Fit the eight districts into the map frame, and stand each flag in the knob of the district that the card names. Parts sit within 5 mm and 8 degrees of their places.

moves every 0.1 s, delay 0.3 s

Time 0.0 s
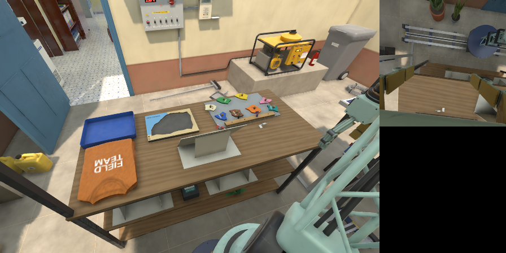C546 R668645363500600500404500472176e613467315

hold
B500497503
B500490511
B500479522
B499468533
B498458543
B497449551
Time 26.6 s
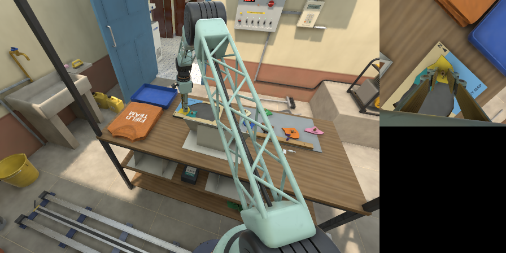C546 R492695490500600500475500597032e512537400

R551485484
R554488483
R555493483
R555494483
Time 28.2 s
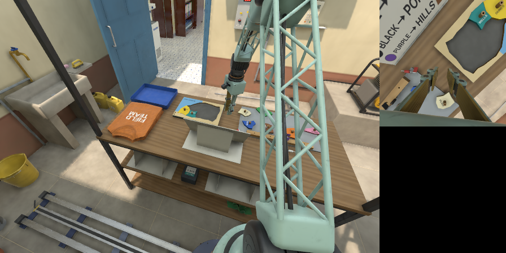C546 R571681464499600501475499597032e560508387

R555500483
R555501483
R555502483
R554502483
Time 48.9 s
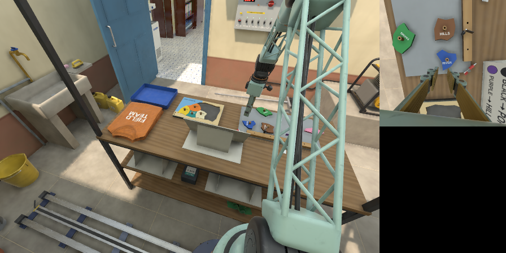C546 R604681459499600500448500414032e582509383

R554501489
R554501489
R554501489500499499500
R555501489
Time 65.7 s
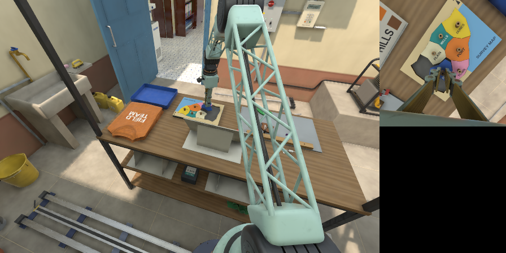C546 R535686491501600499482501598014e538528399

hold
hold
hold
hold
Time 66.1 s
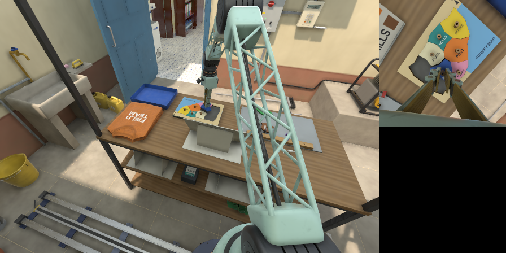C546 R534687491500600500483500598014e538528400

R500506499
R500512499
R500514500
R500511500
R500509499
R500508499
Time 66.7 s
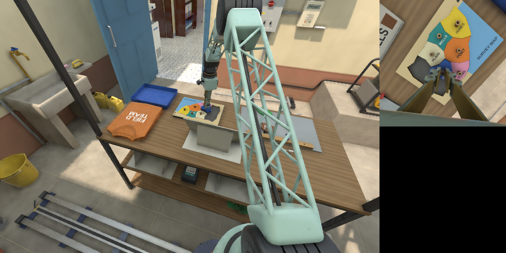C546 R534691491500600500483500598014e538530400

R500506500
R500504500
hold
R500501500
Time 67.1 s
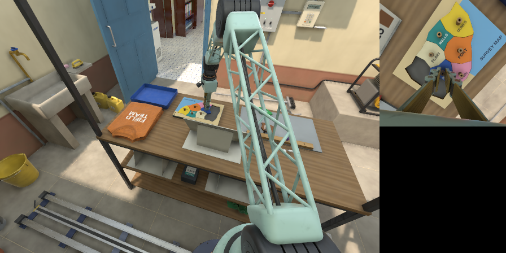C546 R534694491500600500483500598014e538532402

hold
hold
R500501500500500500518
hold
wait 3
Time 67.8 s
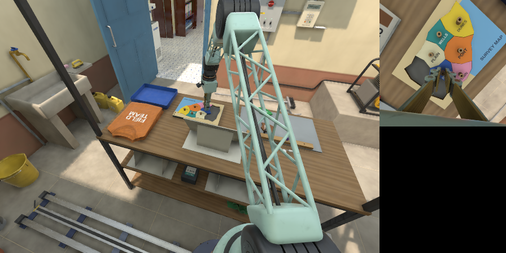C546 R534695491500600500483500598014e538533402

hold
hold
hold
R501490500
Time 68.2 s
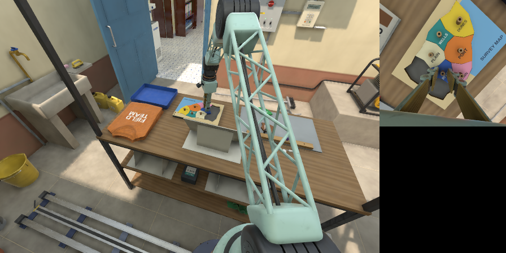C546 R534695491500600500483500598032e538533402

R503480499
R517473492500497500500
R533476485500493500500
R546481480499486500500
R549486477499479500500
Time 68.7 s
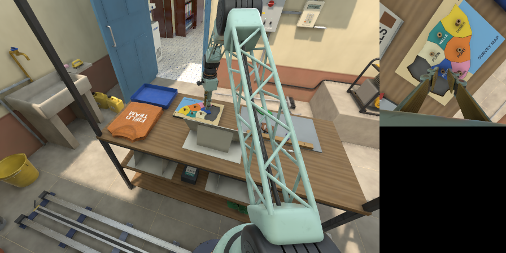C546 R535689491500600500482500598032e538530401

R550492477498475500500
R551494477498474500500
R551496477498475499500
R551498477499475499500
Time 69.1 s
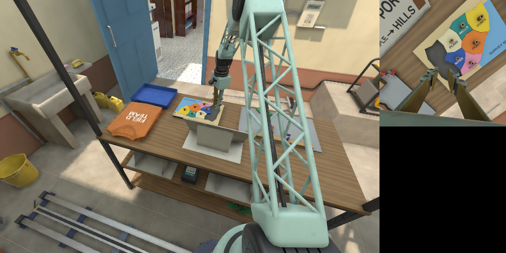C546 R551683483500600501464499593032e548519395

R551498477499475499500
R551499476499474499500
R551500477499475499500
R551500477499475499500
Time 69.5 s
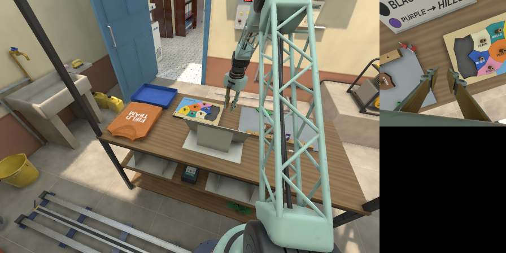C546 R575681472500600501429499570032e562513390

R551502477499475499500
R550504477499475499500
R551504477499475498500
R551505477499474498500
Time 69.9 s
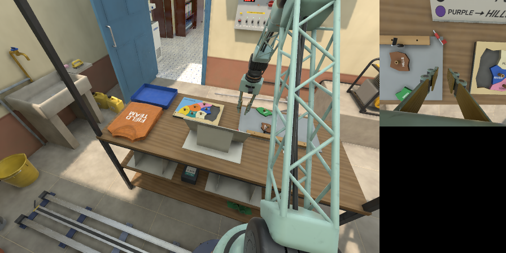C546 R596681462499600501408499540032e575509385

R550506477499475499500
R549509477499477499500
R546512480499482499500
R539513483499489498500
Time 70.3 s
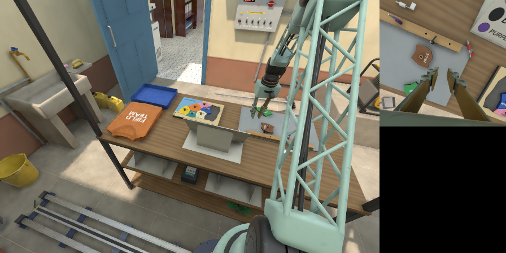C546 R617683452499600501400499503032e589508380

R526513488500495498500
R514511493
R505506497
hold
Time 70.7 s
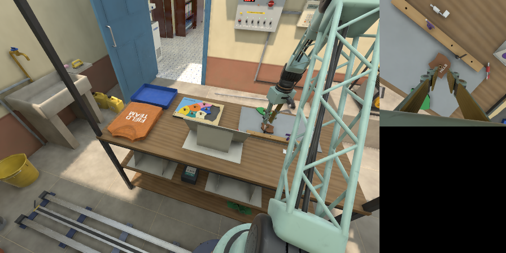C546 R634688444499600500402499480032e602511377

hold
hold
R500508500
R499515498
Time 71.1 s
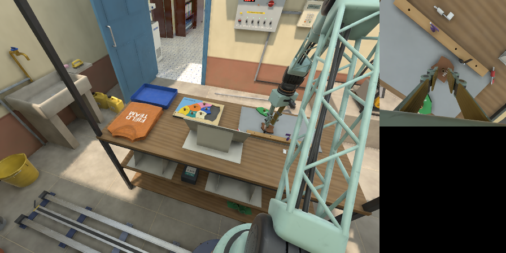C546 R637690443500600500402500480032e605512377

R499517498
R500512499
R500504501500500500500
R500502501
